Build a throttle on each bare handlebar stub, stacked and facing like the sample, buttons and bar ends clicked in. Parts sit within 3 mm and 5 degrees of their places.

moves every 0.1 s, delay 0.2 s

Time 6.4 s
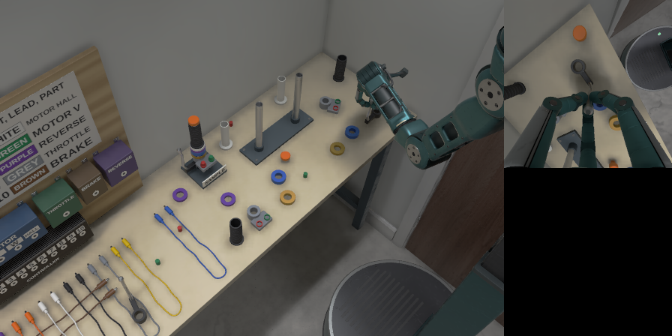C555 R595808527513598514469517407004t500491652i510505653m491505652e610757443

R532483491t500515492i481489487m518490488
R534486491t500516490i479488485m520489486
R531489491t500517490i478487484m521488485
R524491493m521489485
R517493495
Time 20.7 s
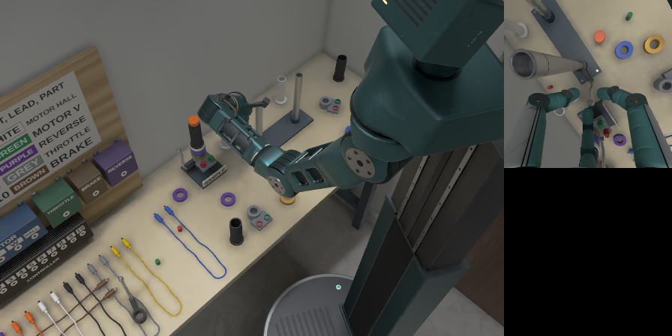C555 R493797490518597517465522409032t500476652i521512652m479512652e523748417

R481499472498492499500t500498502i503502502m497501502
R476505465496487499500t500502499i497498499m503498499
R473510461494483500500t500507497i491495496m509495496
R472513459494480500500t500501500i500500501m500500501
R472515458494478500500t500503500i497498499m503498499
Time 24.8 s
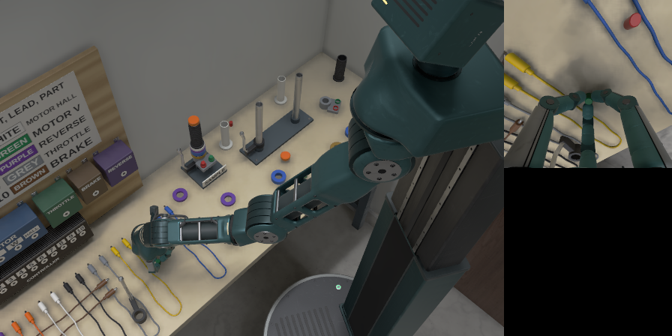C555 R434832402500600500586500448011t500488653i513507653m488507653e510748387

Rt500517490i479488486m521488485
Rt500518489i477487484m523487484
Ri479488485
Ri478487484m522487484
Rt500517489i477487483m523487483
R500498500t500518489i476486483m524486483
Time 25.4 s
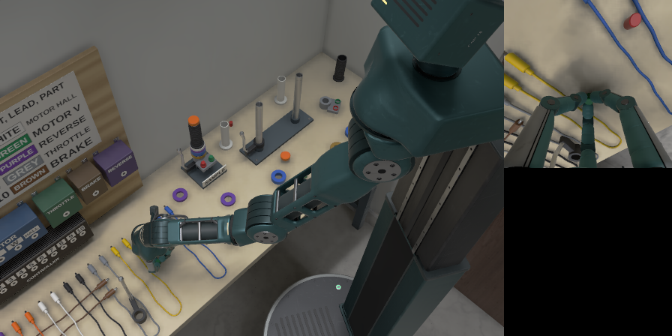C555 R434832402500600500586500448007t500490651i511506652m490506652e510748387

R500497500
R501494500t500519489i475486482m525486482
R502492501m525486481
R506492505500501501500
R511492510500502500500
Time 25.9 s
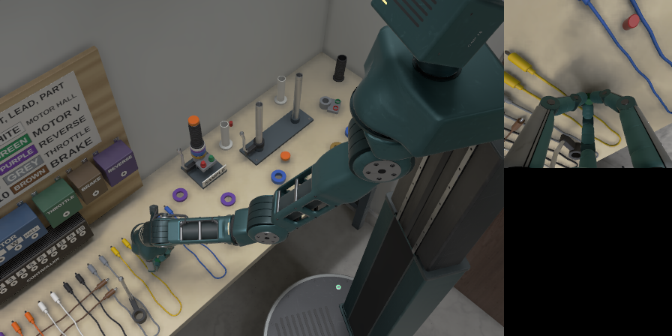C555 R434831402500600500586500448007t500490651i511506652m490506652e511749387

R519492515500505500500
R524490520500509500500
R531490524499515500500
R535489527499520499500
R538489529500522499500
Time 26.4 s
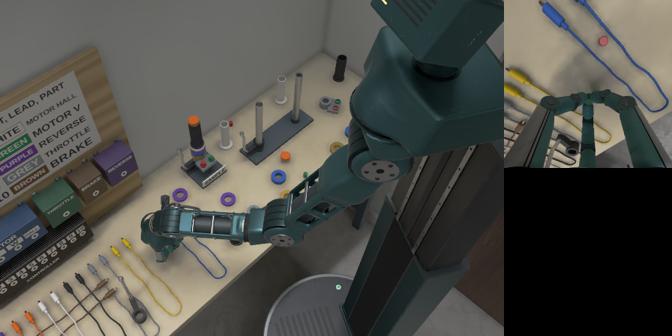C555 R442826408499600500581500442007t500490651i511506652m490506652e521754388

R539488529500522499500
R540489529500523499500
R541490528500523499500
R542492526500523499500
R543494524501523499500
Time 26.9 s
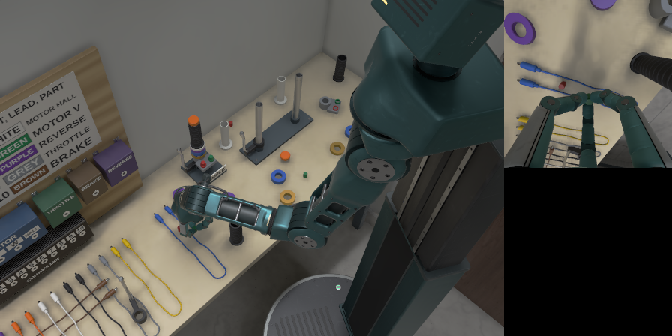C555 R462820423499600499552499415007t500490651i511506652m490506652e535759390

R545497520501523499500
R547500516501522499500
R548504510501522499500
R548507505500521499500
R543508502500517499500
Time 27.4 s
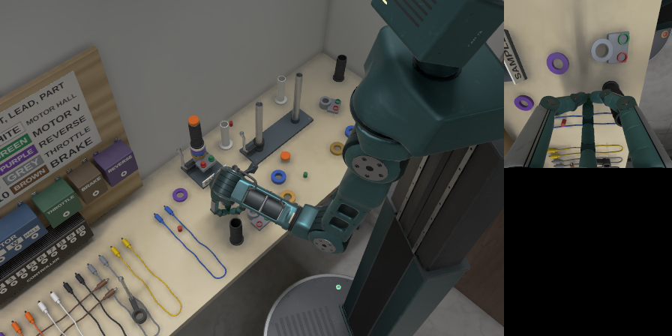C555 R486817435499600499512499401007t500490651i511506652m490506652e548761388

R537507501501513499500
R528506501501508499500
R521505500500504500500
R513503500
R506501500
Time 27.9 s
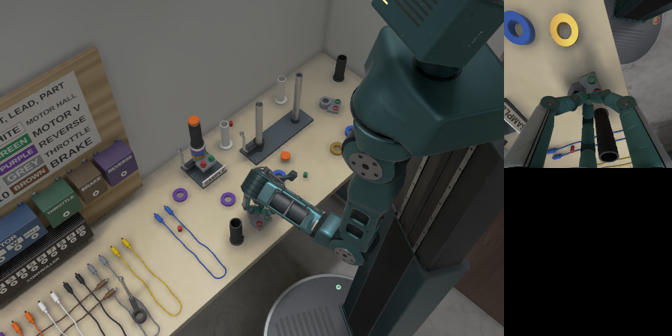C555 R507820437500600500484500401007t500490651i511506652m490506652e559762381

hold
R500500500
hold
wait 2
R500502500
R500504500
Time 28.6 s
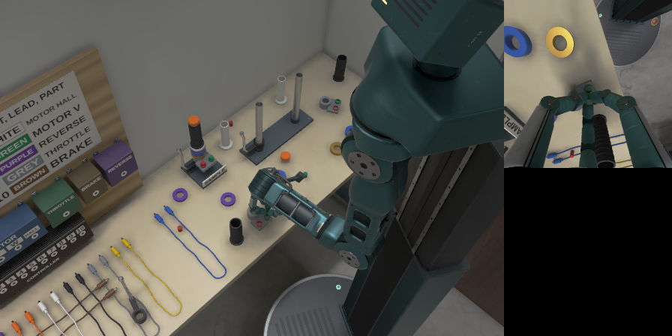C555 R512822437499600500482500402007t500490651i511506652m490506652e561762379

R500508500500500499500
R499511500
R499512500
R500510500
R500508500
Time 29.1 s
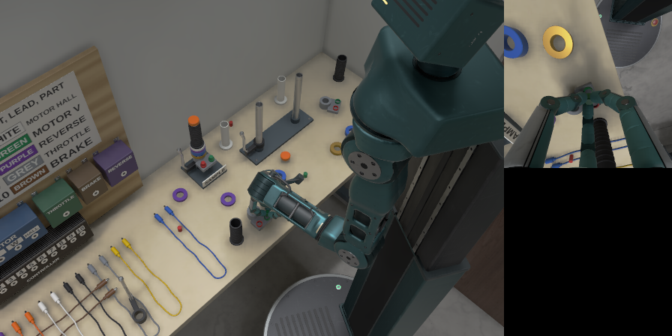C555 R512825437500600500482500402007t500490651i511506652m490506652e561762380

R500508500
R500508500
R500508500
R500508500
R501509500t500520488i474485481m525485481
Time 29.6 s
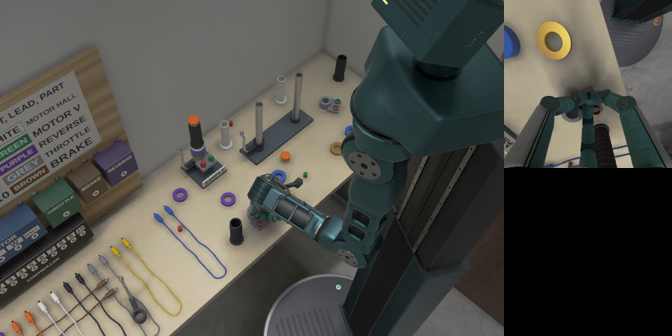C555 R511829437500600500482500402007t500490651i511506652m490506651e560762380

hold
hold
R500508500t500520487i474485480m526485480
R500506500
R500502500
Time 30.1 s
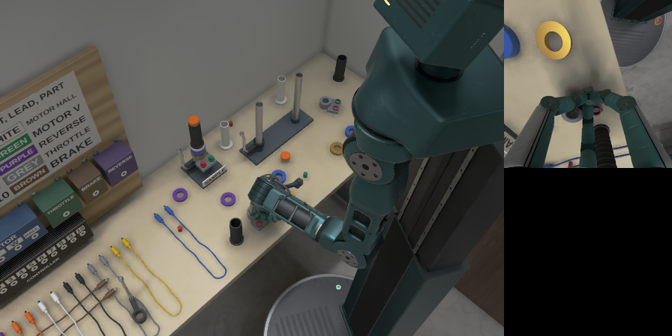C555 R511829437500600500482500402007t500490651i511506651m490506651e560762380

R501499500t500521487i472484479m527484479
R500497500t500522486m528484478
R500496500
hold
hold
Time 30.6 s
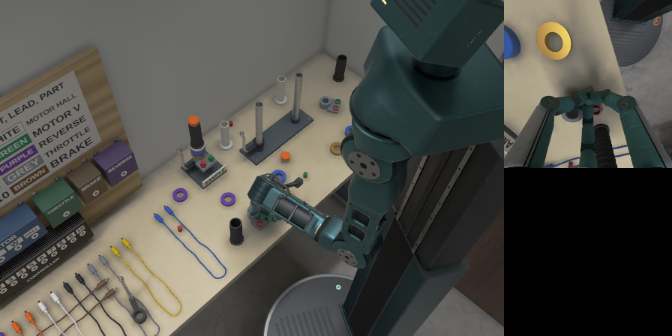C555 R511829437500600500482500402006t500490651i511506651m490506651e560762380

hold
R500500500
Rt500521487
hold
hold
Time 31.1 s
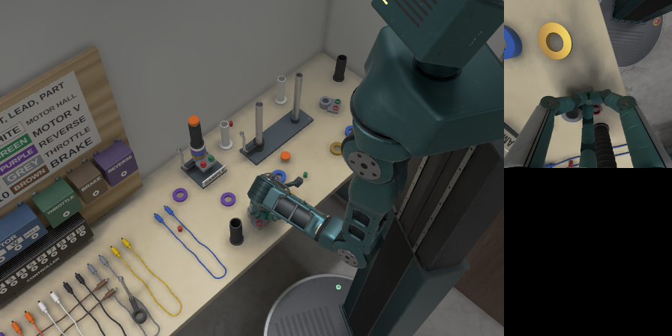C555 R511828437500600500482500402006t500490651i511506651m490506651e560762380

hold
R500501500t500516491i479488486m521488485
R500502500t500506497i492496496m508495496
R500502500t500499500i501500500m499500500
Rt500499500
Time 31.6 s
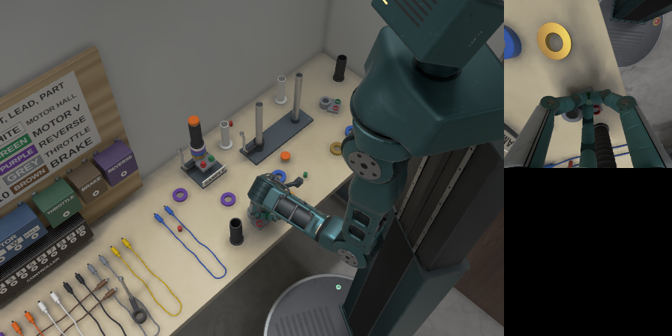C555 R511828437500600500482500402007t500490651i511506651m490506651e560762380

Rt500499500i501501500m499501500
Rt500498499i501501499m499501499
Rt500497499i503501499m497501499
hold
Rt500498500i502501500m498501500
R500499500t500497501i501500501m498501501
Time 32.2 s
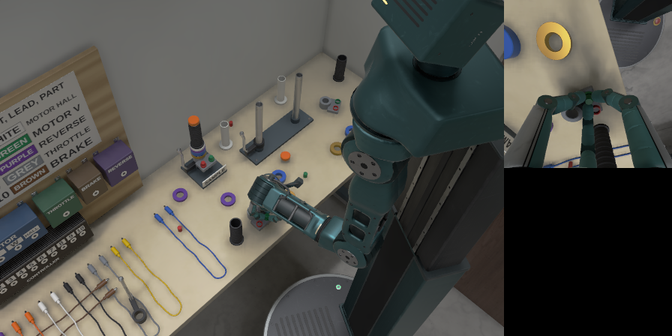C555 R511829437500600500482500402013t500486651i514508651m487508651e560762380

R500497500
R500494500
R498491500t500498501
R493491499500499500500
R486493499500498500500
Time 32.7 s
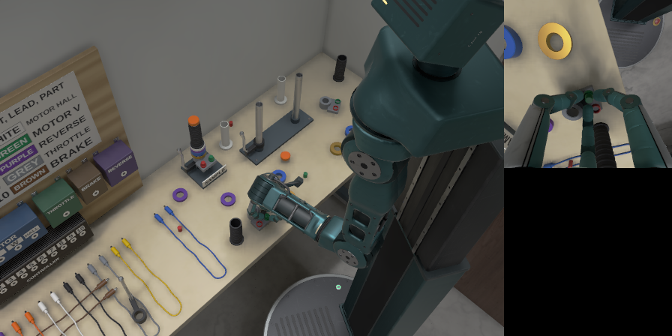C555 R511828437500600500482500402019t500483652i516509652m484509652e560762380

R477494499500495500500i501500500
R469493499500492500500
R461493499499488499500
R455492498499485499500t500497500i502501501m497502501
R452493498499484500500
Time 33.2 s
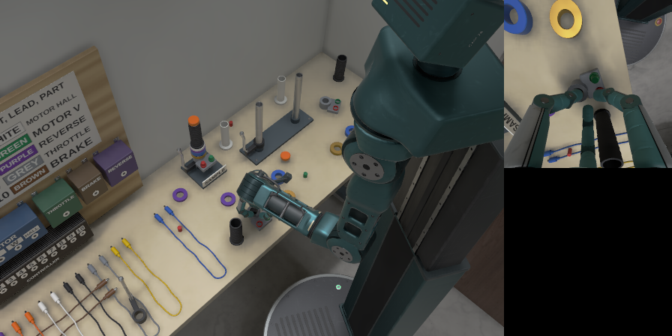C555 R502823436500600500489500401021t500481653i516509652m484509652e556762383

R451494497500483500500t500498500i502501500
R450499495500482501500
R451504492500483501500
R453507490500483501500
R455509489500484501500
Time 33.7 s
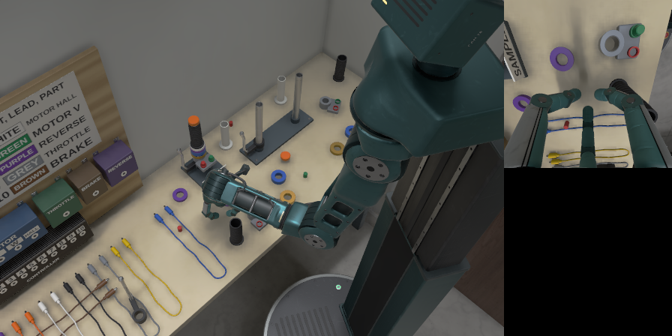C555 R476821435502600500520499402026t500479653i518510652m482511653e539760391

R460509490500486501500
R465508491500489502500
R473507493500493502500
R481506495500497501500
R490504497
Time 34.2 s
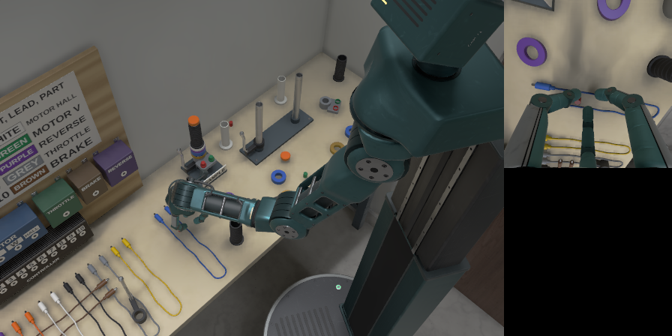C555 R453825430501600500546500411026t500479653i518511652m482511653e523754394

R495503499
hold
hold
R501500500500499500500
hold
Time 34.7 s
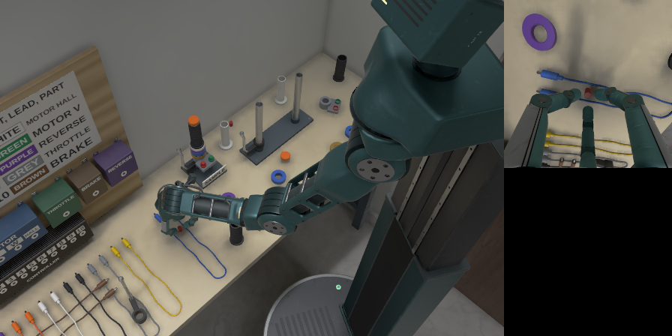C555 R448827428500600500548500412026t500479653i518511652m482511653e517752395

R500500500
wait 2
R500501500
R500503500
R500508500500501500500
R500511500t500503500i498499500m503498500
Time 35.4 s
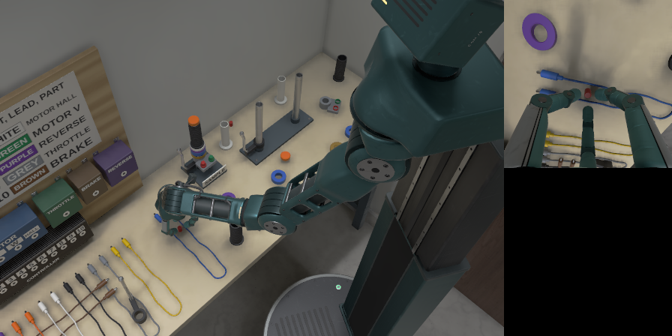C555 R448828428500600500549500413026t500479653i518511652m482511653e517752395

R499510500t500505500i496498500m505497500
R500506500t500505500
R500502500t500505500i496498500m505497499
Rt500505500i496498500m505497499
Rt500505500i496498500m505497500
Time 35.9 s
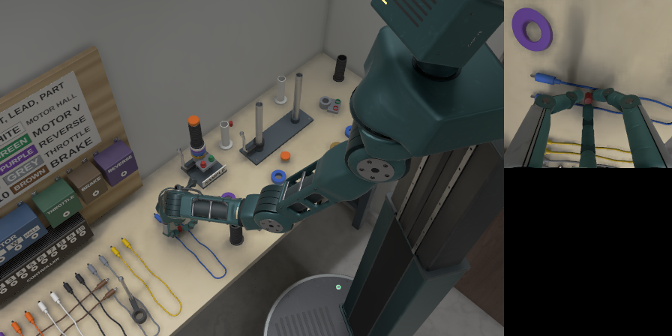C555 R448832428500600500548500412017t500483653i515509652m486508653e515750395

Rt500504500i496498500
Rt500504498i495497497m505497497
Rt500513493i484491490m516491489
Rt500519488i476486483m524486482
Rt500517490i479488486m521488485
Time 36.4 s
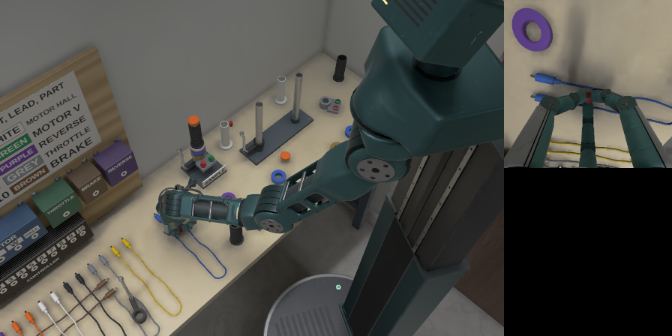C555 R448832428500600500548500412009t500488653i512507652m490506653e515750395

Rt500517490
Rt500517490i478487485m521488485
Rt500518489i477487484m522487484
R500498500
R500496500
R501491500
R504486501500501500500
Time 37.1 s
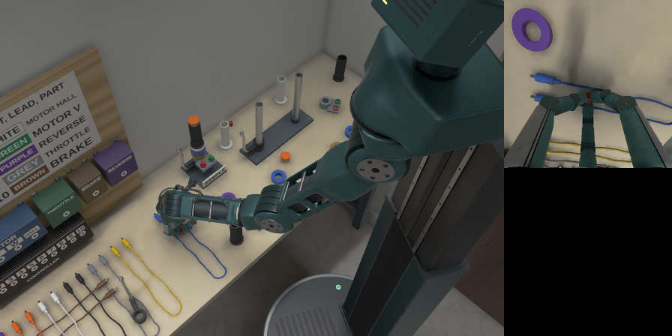C555 R448832428500600500548500412007t500489652i511507652m491505652e515751395

R512483504500504500500
R520483507500507500500
R531485510500513500500
R539488513499518500500
R544491513499520500500t500520488i476486482
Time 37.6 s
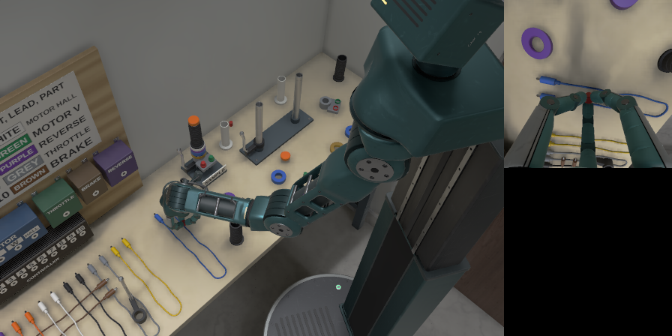C555 R452825430500600500543500410006t500489652i512507652m492505651e522754394

R547493512500521500500i475485482m519489486
R549495508500522499500m518490487
R549497504500522499500t500520488i474484481
R548500500500521499500i474484481
R546502495500520499500i474484481m517491488
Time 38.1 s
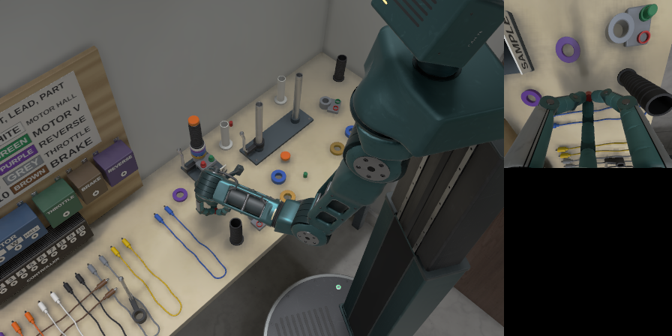C555 R476820436499600500507500400005t500488652i513507652m495503650e538760391

R541503493500518499500i474483481
R535504492500514499500i474483481m517491488
R527504492500509499500t501520488i475483481m517491488
R519503494500505499500i475483480m517491488
R511502496t501521487i475482480m517491488
